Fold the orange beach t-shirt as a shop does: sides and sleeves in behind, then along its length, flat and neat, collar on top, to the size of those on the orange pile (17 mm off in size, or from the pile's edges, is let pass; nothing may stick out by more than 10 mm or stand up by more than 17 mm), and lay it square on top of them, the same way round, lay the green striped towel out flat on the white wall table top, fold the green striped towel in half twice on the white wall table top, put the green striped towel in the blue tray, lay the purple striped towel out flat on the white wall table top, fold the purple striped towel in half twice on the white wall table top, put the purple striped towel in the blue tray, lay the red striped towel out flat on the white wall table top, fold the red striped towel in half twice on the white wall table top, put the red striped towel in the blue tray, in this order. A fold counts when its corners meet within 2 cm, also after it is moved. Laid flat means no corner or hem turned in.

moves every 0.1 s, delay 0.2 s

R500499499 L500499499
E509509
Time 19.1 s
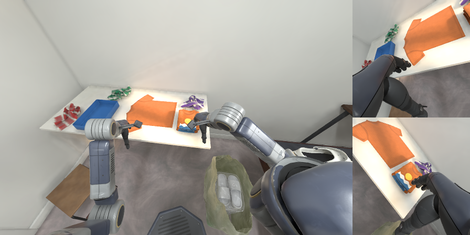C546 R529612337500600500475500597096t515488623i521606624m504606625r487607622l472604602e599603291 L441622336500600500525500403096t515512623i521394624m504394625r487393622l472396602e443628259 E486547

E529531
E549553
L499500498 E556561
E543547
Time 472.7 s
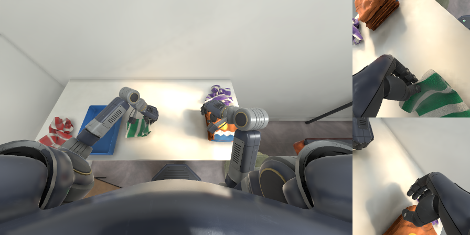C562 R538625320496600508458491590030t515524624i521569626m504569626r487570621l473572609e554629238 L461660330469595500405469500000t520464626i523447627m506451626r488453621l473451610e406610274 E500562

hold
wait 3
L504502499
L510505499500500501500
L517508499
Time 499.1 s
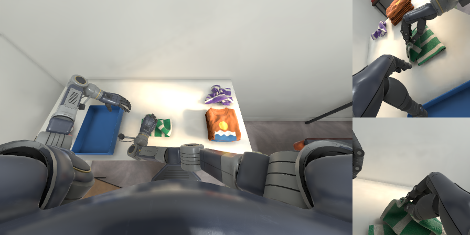C562 R459664340497565576543432560001t514536625i522552626m501552626r488548622l472549609e517615272 L413655348500600500400500500096t515512623i521399626m504394625r488393621l472396602e396599276 E500562

R504496498500499503500 L503498498494491499500t500488500i500506498m500512500r500512500
R505495498499498503500 L503498498494489499500t499489500i500507499m500512500r500513500l501507503e499499500
R505494498499498503500 L502498497493488498500t500488500i500510500m500512500r500512500l501514503
R504493497500498503500 L502497497493487498500t500488500i500512500m500512500r500512500l500518502
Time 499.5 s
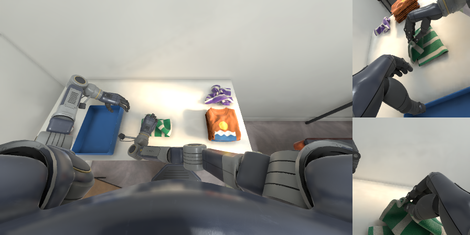C562 R459662340495566575544434561001t514536625i522552626m501552626r488548622l472549609e521617272 L414655347502600493401501490076t515499625i521409626m504407625r488408621l472404606e397599277 E500562

R504494497500498503500 L503498496493487497500t500490500i500512500m500512500r500512500l500514500
R504494497499498503500 L502498496493487497500t500490500i500512500m500512500r499510500l500510500
R504494497499498503500 L502499496492488496500t500491500i500505500m500505500r500505500
R504494497499498503500 L503499496493488496500t500497500i500504500m500504500r500503500
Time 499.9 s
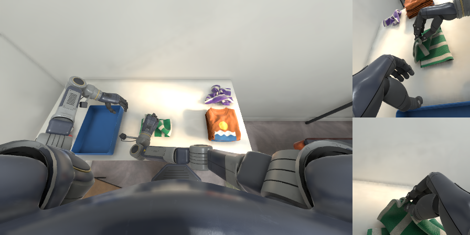C562 R460660339489566574545437563001t514536625i522552626m501552626r488548622l472549609e527620272 L415654346507598483404502471047t515485625i521423625m504423625r488424621l472423609e396600275 E500562

R504494497499497503500 L503499495493487496500t500497500r500501500
R504494496499497503500 L502498495493487496500t500494498i500506499m500503499
R504494496499497503500 L503498495494488496500t500498500i500501500m500501500
R503494495499497503500 L503499494494488495500e499504491
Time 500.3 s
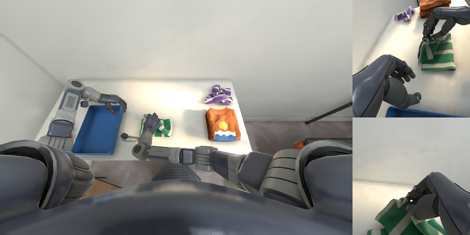C562 R462658338484567572545440566001t514536625i522552626m501552626r488548622l472549609e533623271 L416654344517595475412503453032t515478625i521430626m504430625r488430621l472428609e397602273 E500562

R503494495499497503500 L502499493494487495500m500499500
R504494495499496503500 L503499493494488494500
R504493494499496503500 L503499493495488494500
R504494494498496503500 L503499492495487494500
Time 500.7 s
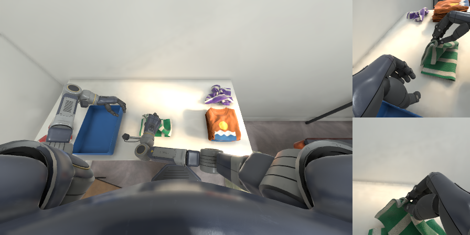C562 R462655336477568570545443569001t514536625i522552626m501552626r488547622l472549609e538625269 L417653342530591470423504436029t515476625i521431626m504431625r487430621l473428609e397604269 E500562

R503494494498496503500 L504499491495487494500
R503494494498496502500 L503500492495488494500
R503494494499496502500 L503500492496488494500
R502495493499496502500 L504500492496487493500
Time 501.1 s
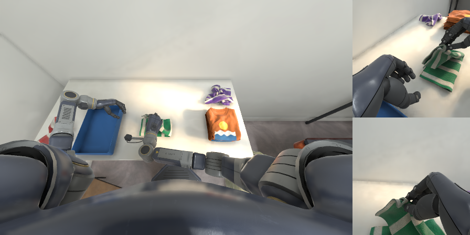C562 R463653334470569566543447574001t514536625i522552626m501552626r488547622l472549609e544627266 L418653339544585470437505423030t515476625i521431626m504431625r487430621l473428609e399608262 E500562

R502496493498496502500 L504499492496487493500
R502496494498496502500 L504499492497488494500
R502496494498496502500 L504500492497487494500e511509482
R501496494498496502500 L505501492497487493500
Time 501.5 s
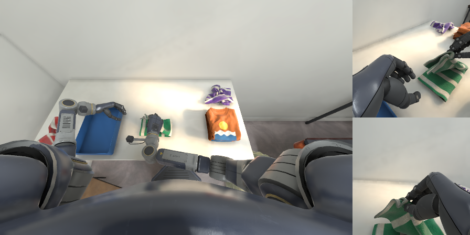C562 R464651331464569562539451578001t514536625i522552626m501552626r488547622l472549609e548628262 L420653336558578475454505412030t515476625i521431626m504431625r487430621l473428609e403613255 E500562

R501496494498496502500 L505500491498487493500
R502496494498496501500 L505500492498487493500
R502496494498496501500 L506500492498487493500
R501496494499496501500 L507500492499487494500
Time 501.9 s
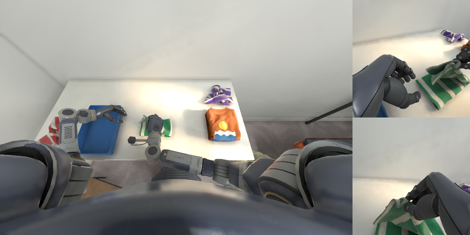C562 R464649329459570558536454581001t514536625i522552626m501552626r488547622l472549609e551629258 L422653333569570484473505404030t515476625i521431626m504431625r487430621l473428609e410619247 E500562

R501497494499496501500 L506500492500487494500
R502497494499496501500 L506500493500488494500e536513496
R502497495498497501500 L506500493499490495500e537512501
R501498496499498501500 L505500494499492496500e529508503
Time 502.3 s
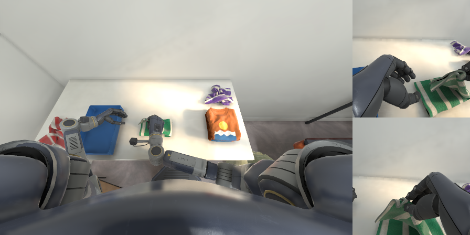C562 R464648327455571553531456584001t514536625i522552626m501552626r488547622l472549609e554629255 L424653331578563498493506400030t515476625i521431626m504431625r487430621l473428609e422624241 E500562

R501499497499498501500 L503499496500494497500e520504502
Le510502502
hold
L501500499
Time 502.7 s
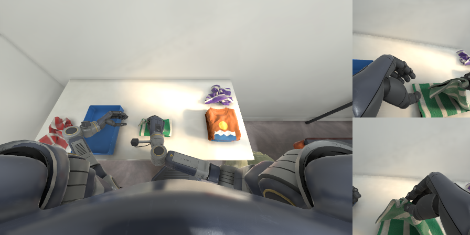C562 R463648325452572550528459587001t514536625i522552626m501552626r488547622l472549609e555629252 L426653329581557508507505400030t515476625i521431626m504431625r487430621l473428609e436628242 E500562

hold
hold
hold
L502499499
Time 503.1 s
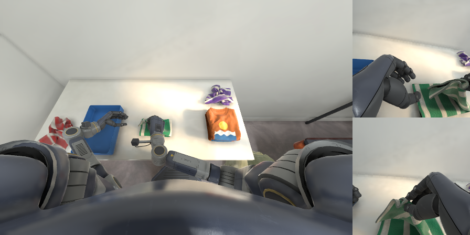C562 R464648325451572550528459587001t514536625i522552626m501552626r488547622l472549609e556629252 L426653329582557509507505400030t515476625i521431626m504431625r487430621l473428609e437628242 E500562

L502499498
hold
R501499499
hold
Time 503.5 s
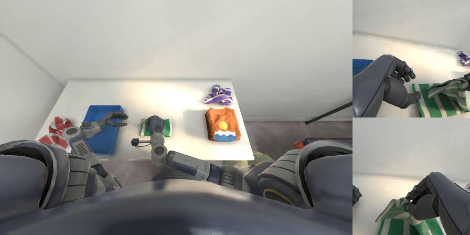C562 R464648325451572550528459587001t514536625i522552626m501552626r488547622l472549609e556629252 L427653329582557509507505400030t515476625i521431626m504431625r487430621l473428609e437628242 E500562

hold
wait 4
L504500498500500499500t500496499i500502499r500502500l500502500
L508501497499501499500t501491498i500505499m500502500
L511502496499502499500t500496499i500502500m500501500e511502504
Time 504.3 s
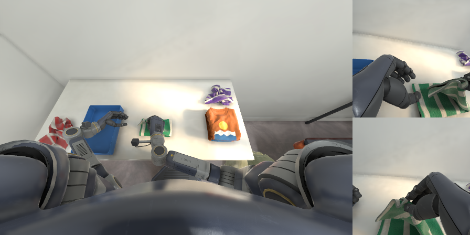C562 R464648325451572550528459587001t514536625i522552626m501552626r488547622l472549609e556629252 L427653329582557509507505400030t515476625i521431626m504431625r487430621l473428609e437628242 E500562

L514503495499502498500t500493498i500503499m500502499e515502506
L517505495499502497500t499504501i500498500m500501500e516502504
L518506495499502497500i500498501e515501503
L519506496499502498500e515501502
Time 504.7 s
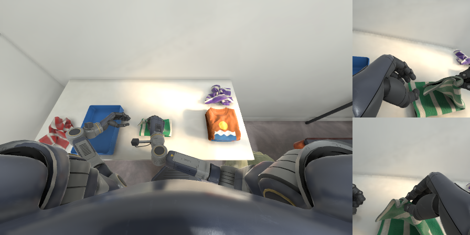C562 R464648325451572550528459587001t514536625i522552626m501552626r488547622l472549609e556629252 L431654328583555506505503400020t515469623i521435625m504432625r488432621l472430609e442629244 E500562

L518506497499502498500
L518507497499502498500
L518508498
L516508499499501499500
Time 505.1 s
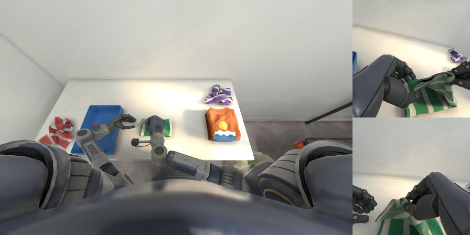C562 R464648325451572550528459587001t514536625i522552626m501552626r488547622l472549609e556629252 L438657326585552503502502400025t514473624i521433626m504433625r488432621l472430609e448630244 E500562

L514507499499501499500
L511506499
L508504499
L504502499
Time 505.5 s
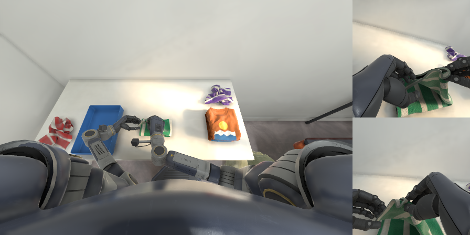C562 R464647325451572550528459587001t514536625i522552626m501552626r488547622l472549609e555629252 L445660326586550500500500400025t514473624i521433626m504433625r488432621l472430609e452629244 E500562

hold
hold
hold
hold
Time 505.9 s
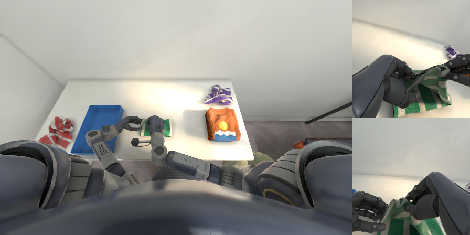C562 R464647325451572550528459587001t514536625i522552626m501552626r488547622l472549609e555629252 L447662326586550500500500400025t514473624i521433626m504433625r488432621l472430609e454629244 E500562

hold
L500499499
hold
hold
hold
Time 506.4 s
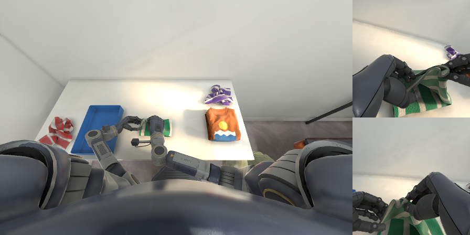C562 R464648325451572550528459587001t514536625i522552626m501552626r488547622l472549609e556629252 L447662326586550500500500400025t514473624i521433626m504433625r488432621l472430609e454629244 E500562

hold
Lt501500500i500502499l500501500
L502500499t501495500i500506499m500504500r500505500l500505500
Li500505500l500505500
L503500499t500496500m500505500r500505500l500505500
L503500499t500497500i500504500m500505500r500505500l500506500
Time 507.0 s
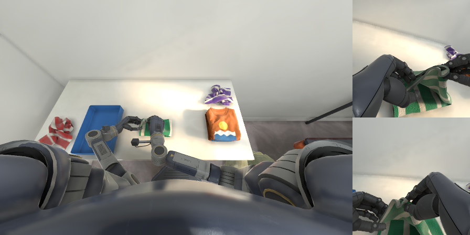C562 R464648325451572550528459587001t514536625i522552626m501552626r488547622l472549609e556629252 L447662326586550500500500400020t515471624i521437625m504435625r487435621l472433609e454629244 E500562

L502500499t500497500i500505500m500505500r500505500l500506500
Lt500496500i500505500m500505500r500505500l500506500
Lt500496500i500505500m500505500r500505500l500506500
Lt499496500i500505500m500505500r500505500l500506500
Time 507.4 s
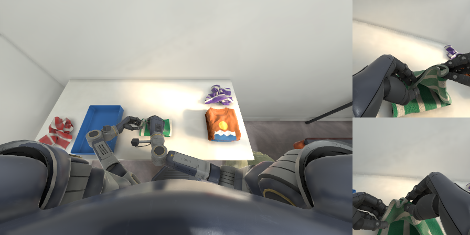C562 R464648325451572550528459587001t514536625i522552626m501552626r488547622l472549609e555629252 L448662326586550500500500400010t516467624i521442625m504441625r488441621l472440609e455629244 E500562

Lt499496500i500505500m500505500r500505500l501506500
Lt500496500i500506500m500505500r500505500l501506500
Lt500494500i500507499m500506500r500505500
Lt500496499m500507499r500505500
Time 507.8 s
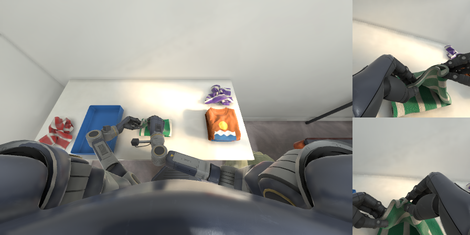C562 R464648325451572550528459587001t514536625i522552626m501552626r488547622l472549609e556629252 L448662326586550500500500400002t515464625i521446626m504446626r487447622l472448610e455629244 E500562

Lt500488496i499508497m501505497
Lt502472489i498515494m501509495
Lt504459480i498521490m502512493
Lt505457478i499523489m501513493
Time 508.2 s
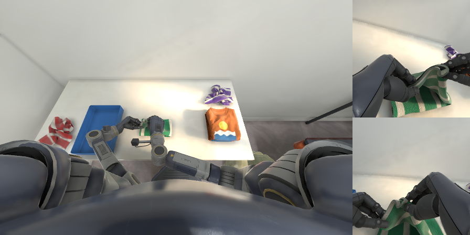C562 R464648325451572550528459587001t514536625i522552626m501552626r488547622l472549609e556629252 L448662326586550500500500400001t515465625i521450625m504449626r487453622l473451610e455629244 E500562

Li500523489
Lt504459478
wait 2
R501498503500500499500 L500496503
R501498508 L499493507
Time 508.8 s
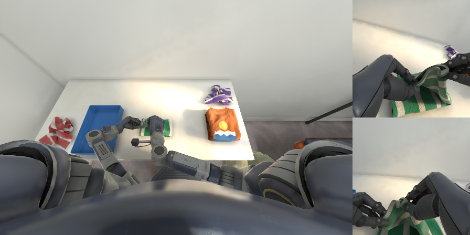C562 R464647325451572550528459587001t514536625i522552626m501552626r488547622l472549609e556629252 L448662326586550500500500400000t517463625i521449626m509448627r487453622l473451610e455629244 E500562

R502497514500500498500 L497489511
R502497518500500497500 L496487514500500501500
R502497522500500497500 L496486517500500502500
R503498524500500497500 L496486519500500502500
